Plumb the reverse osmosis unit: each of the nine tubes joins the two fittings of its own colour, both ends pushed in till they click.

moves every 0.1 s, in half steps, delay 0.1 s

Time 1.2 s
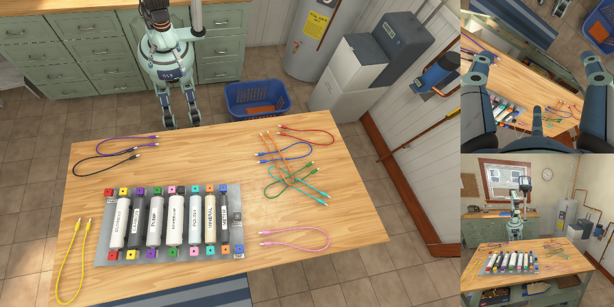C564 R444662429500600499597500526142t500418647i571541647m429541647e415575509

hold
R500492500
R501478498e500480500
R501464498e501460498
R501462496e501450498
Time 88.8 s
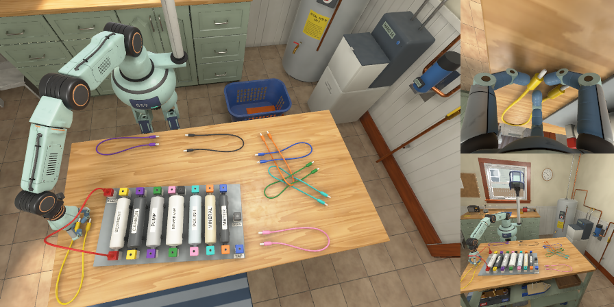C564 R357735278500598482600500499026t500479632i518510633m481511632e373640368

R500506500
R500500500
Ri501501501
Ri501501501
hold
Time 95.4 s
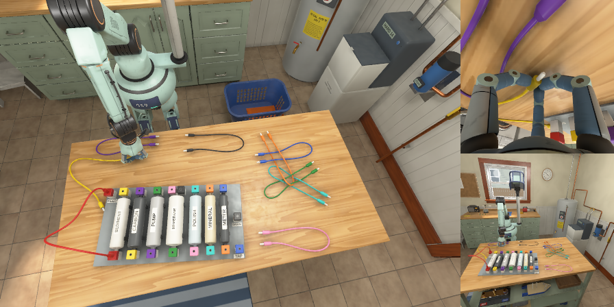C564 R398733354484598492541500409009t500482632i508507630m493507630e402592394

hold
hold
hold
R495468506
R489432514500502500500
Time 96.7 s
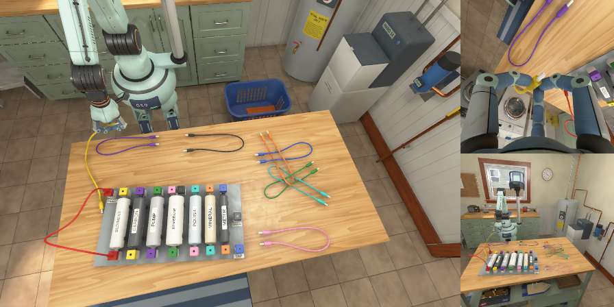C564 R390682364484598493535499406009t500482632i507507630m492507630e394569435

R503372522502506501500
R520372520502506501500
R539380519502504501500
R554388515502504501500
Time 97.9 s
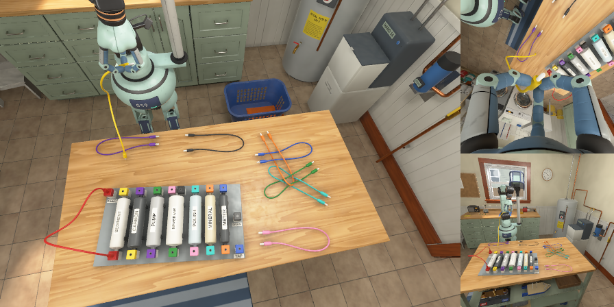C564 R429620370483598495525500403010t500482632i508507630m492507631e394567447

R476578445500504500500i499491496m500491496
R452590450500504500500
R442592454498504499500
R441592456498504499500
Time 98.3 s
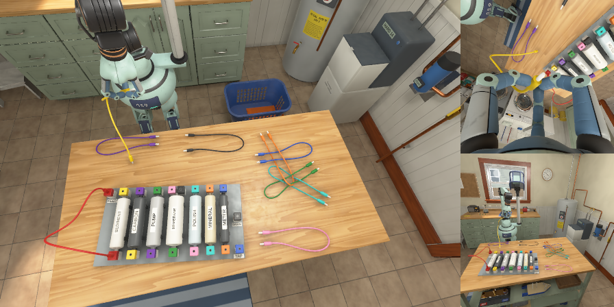C564 R422636360483598497523501403010t500482632i508507630m492507630e396568441

R439592455497504500500
R440592453499504502500
R442592454499504502500
R440594453499504502500
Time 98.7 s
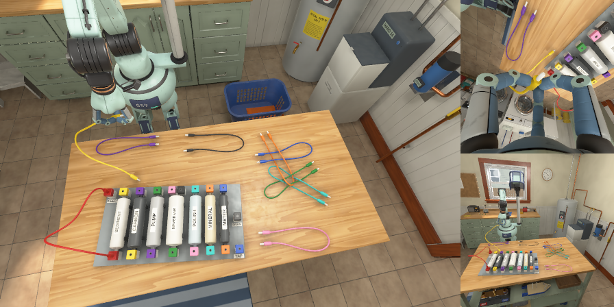C564 R409656350483598497519500402010t500482632i508506630m492507630e397569434

R439592455497504500500
R439592455498504499500
R441594456500504500500
R447594458499504502500
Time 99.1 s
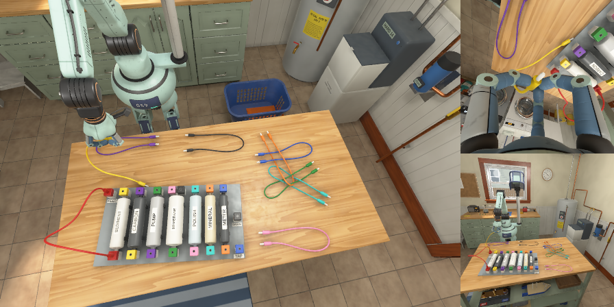C564 R396676340483599498516500401010t500482632i508506630m492507630e397574421

R455596469499504502500
R466598482497504500500
R483594500497504500500
R500588517
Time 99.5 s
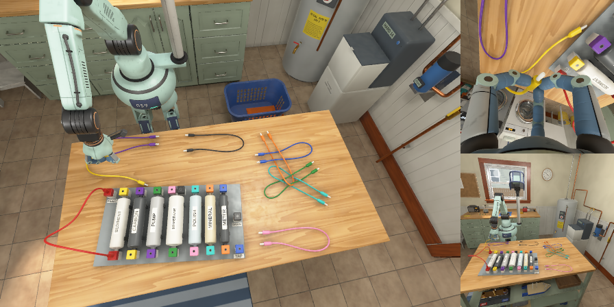C564 R388700335483599498512500401010t500482632i508506630m492507630e395583404

R515582531499502502500
R524576538499504502500
R529572544
R533570549500502500500
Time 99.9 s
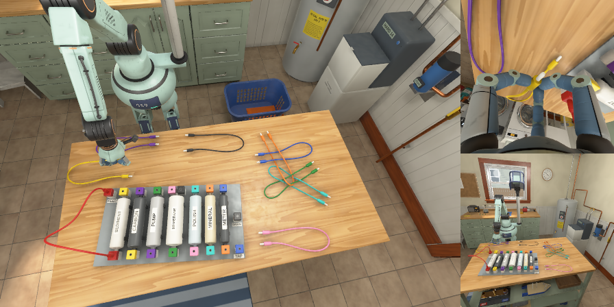C564 R392717343482598498510500401010t500482632i508506630m492507630e398587399

R535568551500504500500
R534564548
R527552537500502500500
R520536527
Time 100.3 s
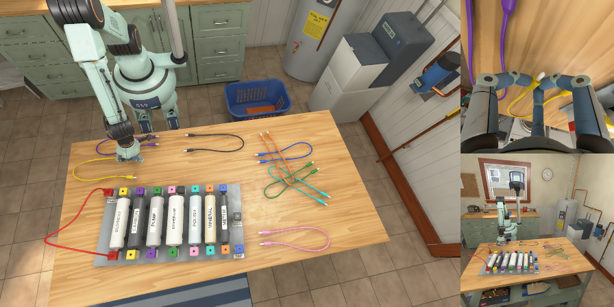C564 R398729352482598498508500400010t500482632i508506630m492507630e401591395

R511518516
R504506505
hold
hold
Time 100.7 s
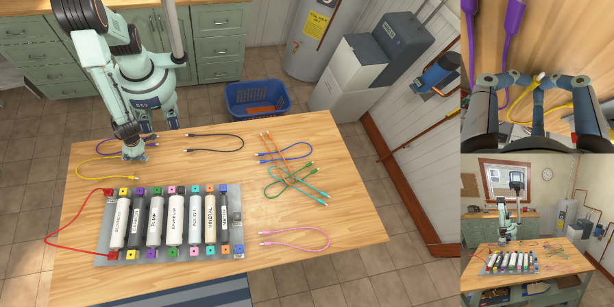C564 R400733355482598498508500400010t500482632i508506630m492507630e404593393

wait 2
R500502500m501490496
R500506500
R498508499
R498508499
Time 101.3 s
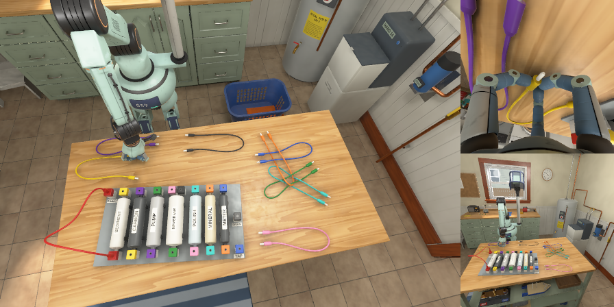C564 R400734355482598498508500400010t500482632i508506630m492507630e404594393

R500506500
R500506500
R500506500
R500506500
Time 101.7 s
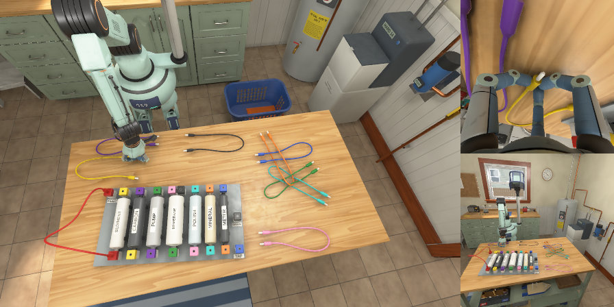C564 R400735355482598498508500400010t500482632i508506630m492507630e404595392

hold
hold
hold
Rt500510494i498493496m502492496
Rt500505497i499496498m501496498
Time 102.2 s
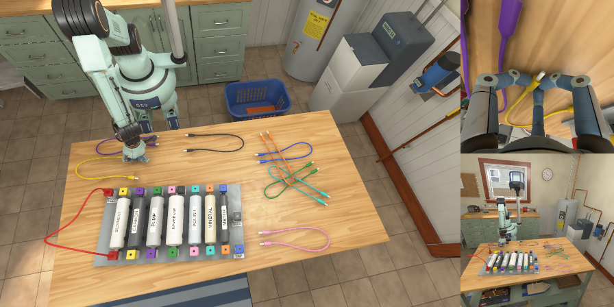C564 R400736355482598498508500400010t500482632i508506630m492507630e404595391

Rt500499500i501500500m499500500
Rt500498500i502501500m498501500
Rt500496500i504502500m496502500
Ri504502500m496502500
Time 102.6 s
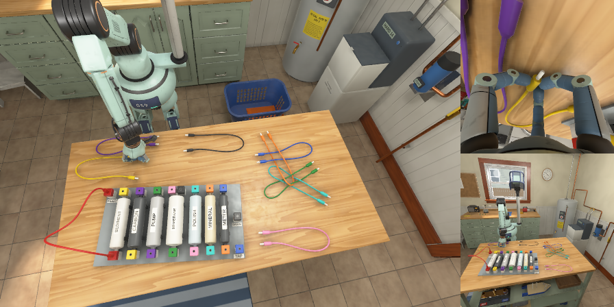C564 R400736355482598498508500400012t500480632i509507630m492507630e404595391

hold
Rt500501500i505502501m495502502
Ri505502502m495501502
Rm495501502
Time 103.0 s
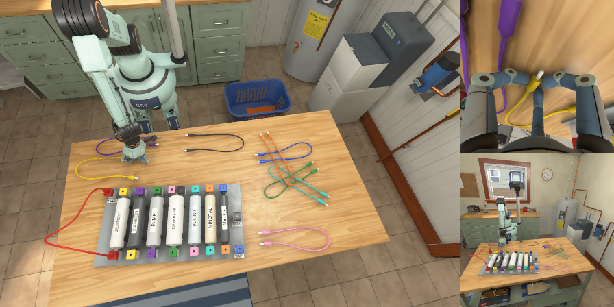C564 R400736355482598498508500400021t500478632i514509631m486510630e404595391

Ri504501502
Ri504501502
hold
Ri504501502
hold
Ri504501502
R498486499i504502503
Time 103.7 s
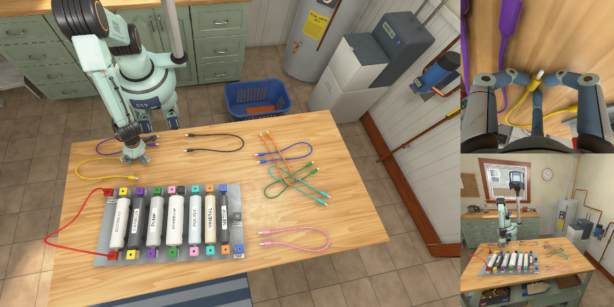C564 R400736355482598498508500400025t500478632i517510631m483511632e404595392

R498460496500502500500
R496454495500514500500i501500501
R494470491498532499500i499499499m499500501
R493486490498544499500i498499499
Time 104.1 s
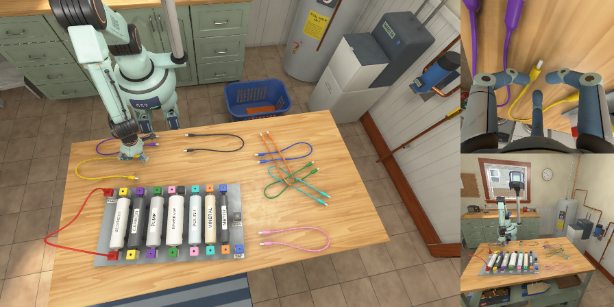C564 R399728354482598499500499400027t500478632i520511634m483511632e402590396

R494492491497550500500
R496496492497554500500
R496496495497552500500
R495496494497552500500
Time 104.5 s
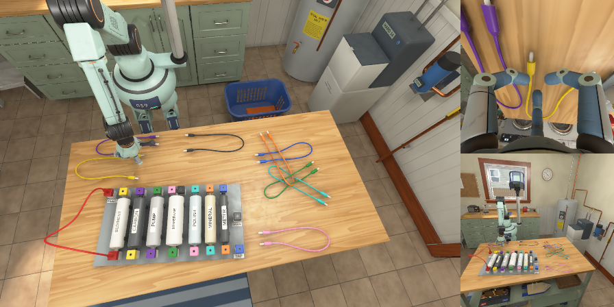C564 R398727352483599504463498407026t500479632i519511633m482510633e401591395

R496496492497554500500
R496498492498554499500
R496498492498552499500
R495496494497552500500
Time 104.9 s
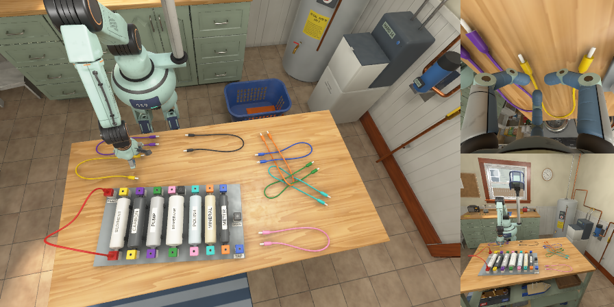C564 R397726351486599509429496429026t500479632i518511633m482510633e399592393

R495496494497552500500
R496496495497552500500
R495496494497554500500
R496496492498554499500
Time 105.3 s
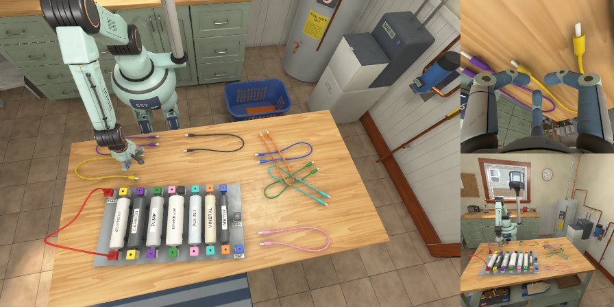C564 R397725349490599511409495458026t500479632i518511633m482510633e398592393

R495496494498552499500
R495496494497552500500
R495496494497552500500
R496496492497552500500
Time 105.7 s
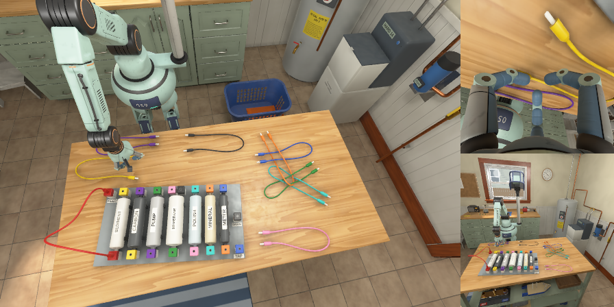C564 R396724348495599512400495497026t500479632i518511633m482510633e396593393

R496496492497554500500
R495496494497554500500
R494496495497552500500
R496496495498552499500
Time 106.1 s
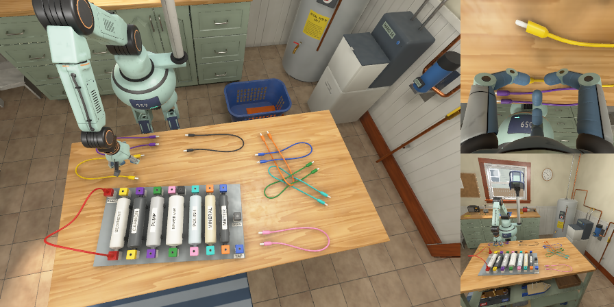C564 R395724346500599511407496536026t500479632i518511633m482510633e394592393

R495496494498552499500
R495498494497552500500
R496498495497554500500
R496496495497554500500
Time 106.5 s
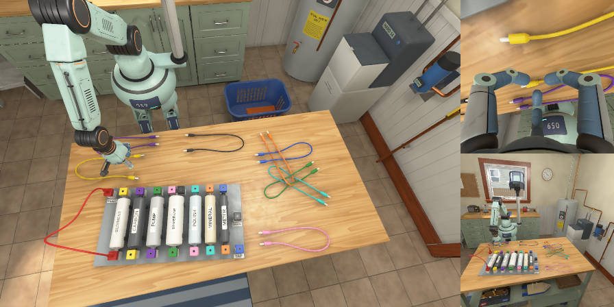C564 R394723345505599509428497570026t500479632i518511633m482510633e392592393

R495496494497552500500
R495496494497552500500
R496496495497554500500
R496498495498544499500
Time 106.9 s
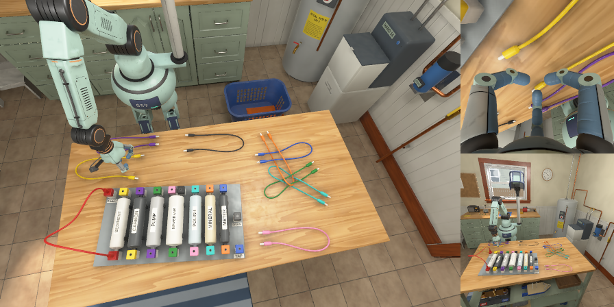C564 R393722343508600504467499594026t500479632i518511633m482510633e390590395

R498498496500530500500
R498498499500518500500
R500498500499510502500
R500500500
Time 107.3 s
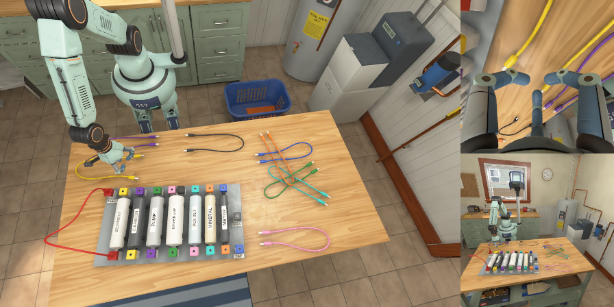C564 R392721343509600501486500599026t500479632i518511633m482510633e390590395

R501500498500502500500
hold
R498500499
hold
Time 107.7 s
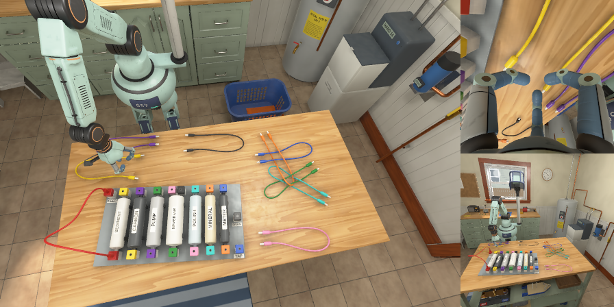C564 R392721343508600501489500599026t500479632i518511633m482510633e390590395

hold
R502502497
R511510478496506499500
R521518458491512498500
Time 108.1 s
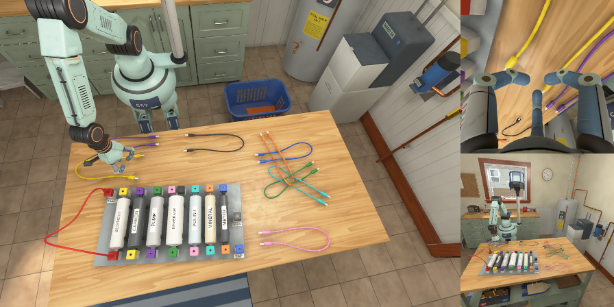C564 R392721342508600501489500599026t500479632i518511633m482510633e390590395

R524524451491514498500
R523526452493514500500
R515530469494508501500
R508534486
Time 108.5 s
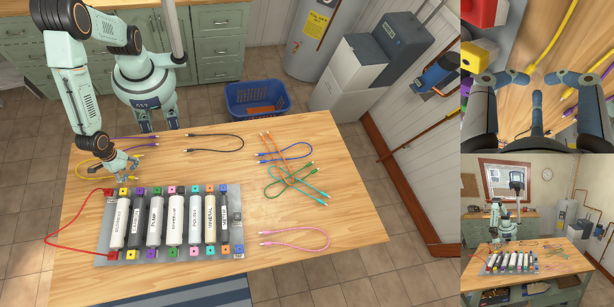C564 R397726333509599495498505600026t500479632i518511633m482510633e392595390

R504524495
R501512498
hold
hold
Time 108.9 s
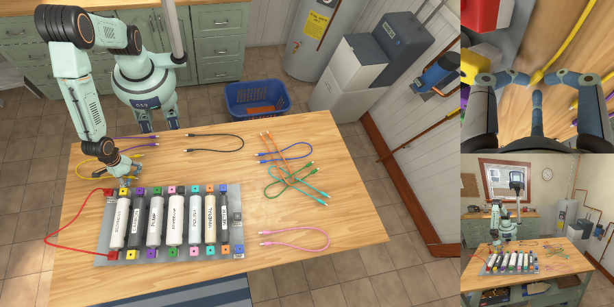C564 R398731331509599493499507600026t500479632i518511633m482510633e393599387

R500502500
hold
hold
hold
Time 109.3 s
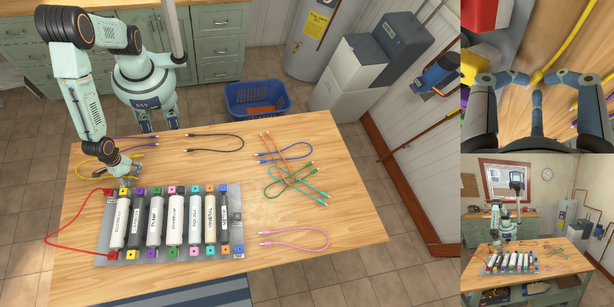C564 R398732331509599493499507600026t500479632i518511633m482510633e393599386

R498502499
R496506499t500500501
R496508499
R497510498501498498500
R498510499
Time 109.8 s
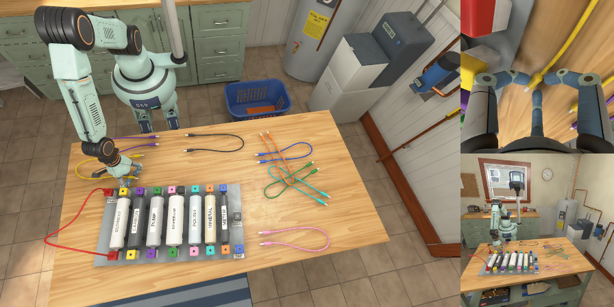C564 R398733330509599493499507600026t500479633i518511633m482510633e393599386

R500498500500500500500
Rt500499500
hold
Rt500499499
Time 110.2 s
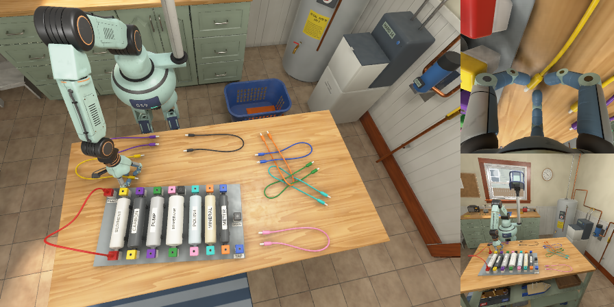C564 R398733331509599493499507600026t500479632i518511633m482510633e392600386

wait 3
R501502498
R501504498
R500506497
R498506499t500499501
R498506499
